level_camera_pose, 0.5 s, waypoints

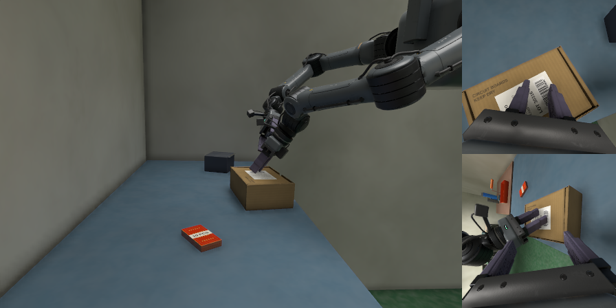R 141 149 1088, -18 58 -80, -33 73 60, 94. L 94 227 976, -55 82 17, 41 9 91, 37. Base. Camera 325, 0 18 98, 100 -3 0
R535537522482558420467573560094 L523557494445582517541509591037 B500500500

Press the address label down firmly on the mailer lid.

L534544486444582516541510591078
